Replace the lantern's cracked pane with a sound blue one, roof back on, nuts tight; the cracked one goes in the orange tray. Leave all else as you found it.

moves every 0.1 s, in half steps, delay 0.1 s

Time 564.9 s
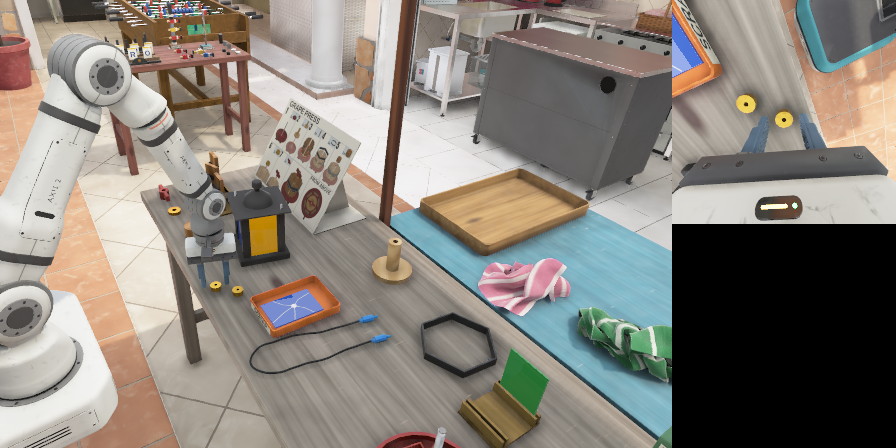C533 R429698480500600500403500475044e401557443

R500518500
R500508500
R500500500
hold
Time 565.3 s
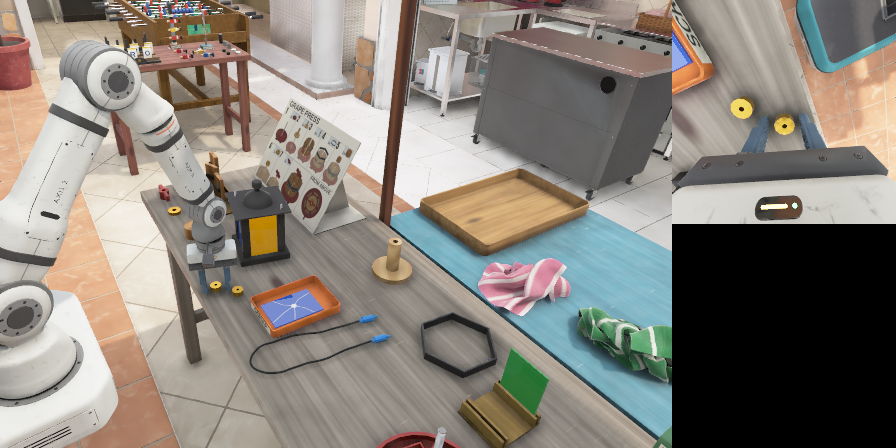C533 R429701480500600500403500475044e403560446

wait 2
R500500500500500500460
R500500500500500500460
R500500500500500500460
hold
R500498500500500500465
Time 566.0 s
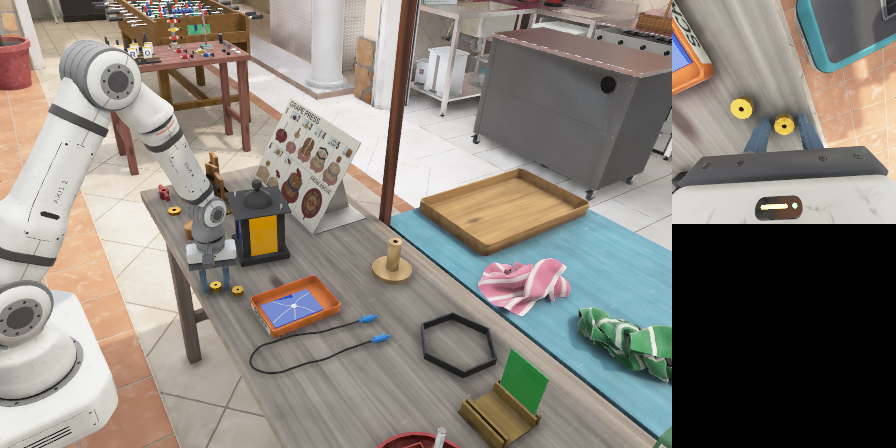C533 R429701480500600500403500475035e403560446

hold
hold
hold
R500486500500496500500
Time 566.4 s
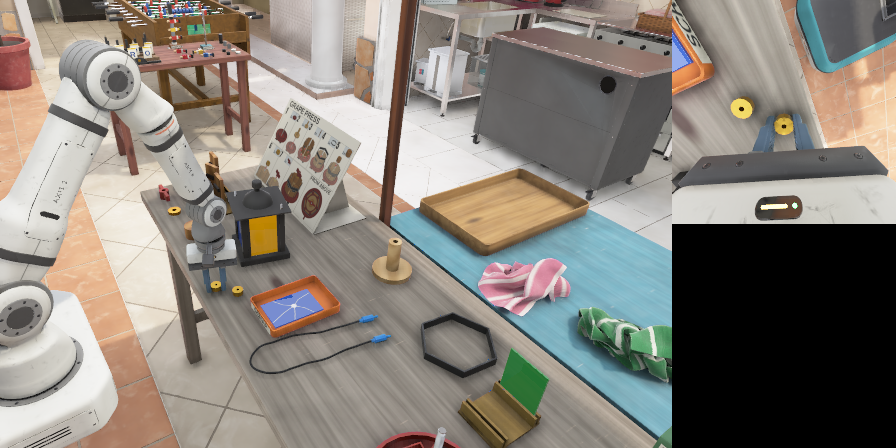C533 R429701480500600500403500475024e403560446

R500464500500490500500
R500440503500482500500
R501422506500472500500
R500414513500464500500
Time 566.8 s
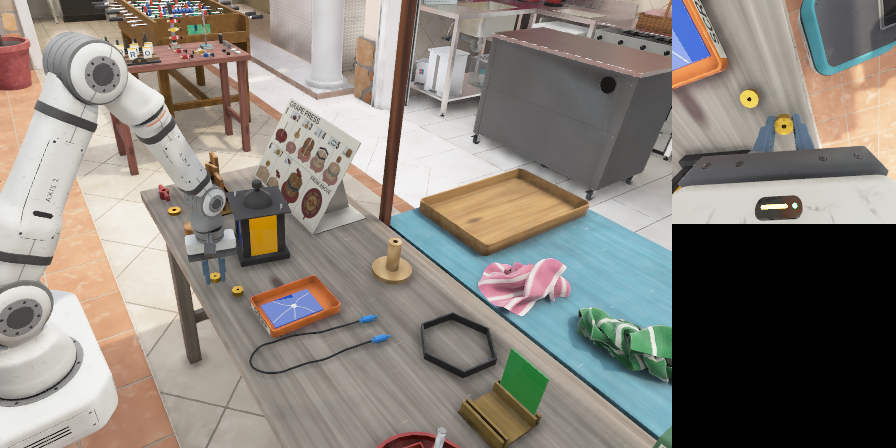C533 R429693480500600500406500466024e400556442

R501412518500462500500
R502416527497462500500
R503418532497464500500
R506422539500464500500
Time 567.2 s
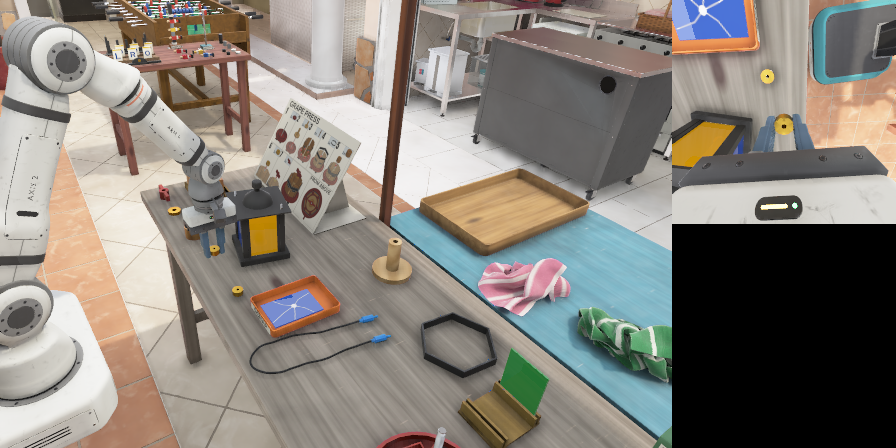C533 R429675485500600500419500442024e392550433

R505424544500464500500
R504430551500462500500
R506434559500462500500
R506440565500464500500
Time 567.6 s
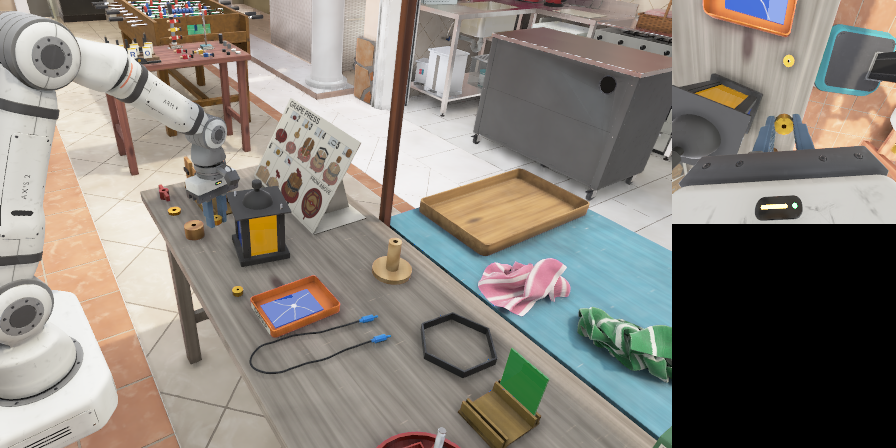C533 R430659494500600500438500422024e388548431

R506446569500464500500
R508454573500464500500
R508460579500464500500
R509470582500464500500
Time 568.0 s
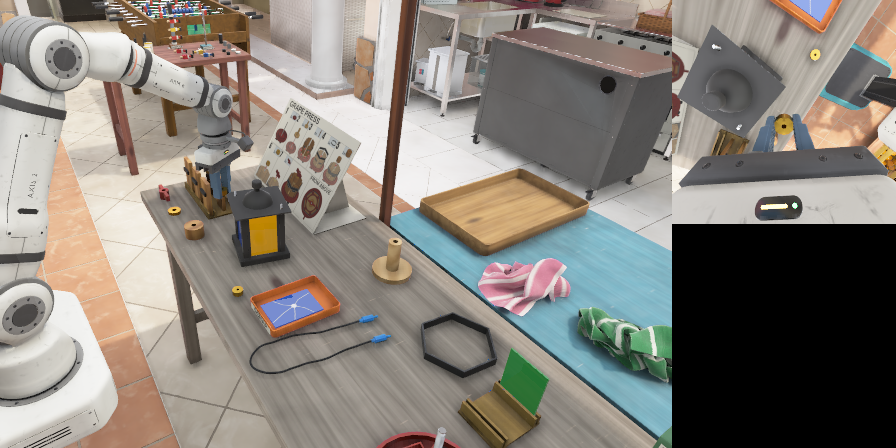C533 R432648509500600500460500408024e389550436

R506482585502462501500
R507498580502464501500
R508514573500466500500
R505530554500474500500
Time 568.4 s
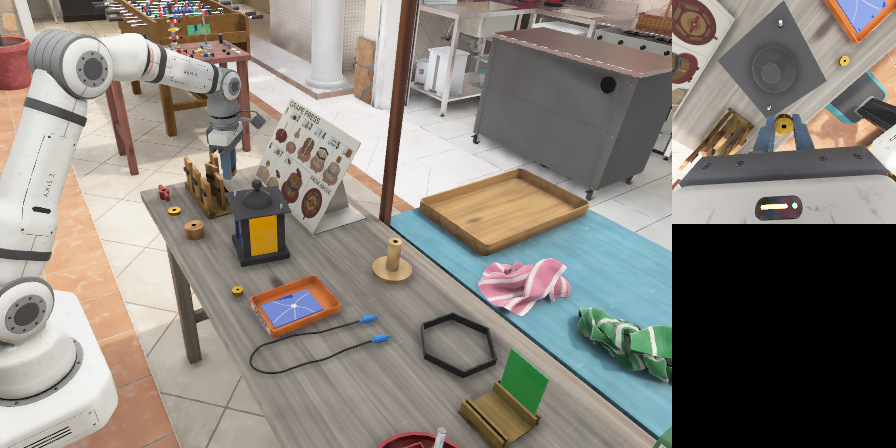C533 R434645526500600500486500401024e392556447

R501538528500482500500
R501530508503490500500
R500514500
hold
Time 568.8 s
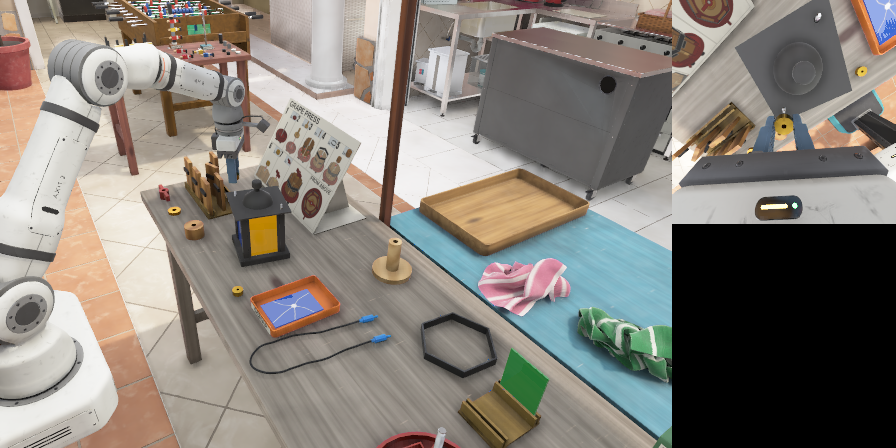C533 R434652532500600500498500400024e395562454

hold
R500500500
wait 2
R500500500
R500506500
R500510500
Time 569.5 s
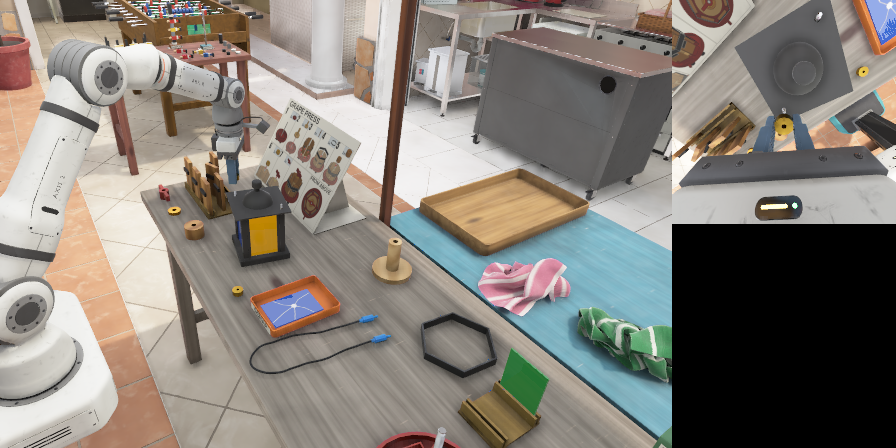C533 R434652532500600500498500400024e395562454

R500512500
R501510498
R500510497
R498512499
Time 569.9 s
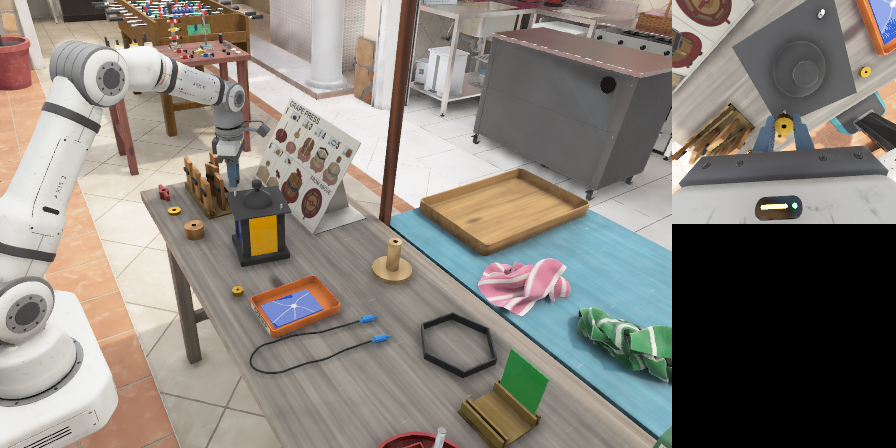C533 R434655532500600500498500400024e395562455

R498512499
R500512500
R500510500
R500510500
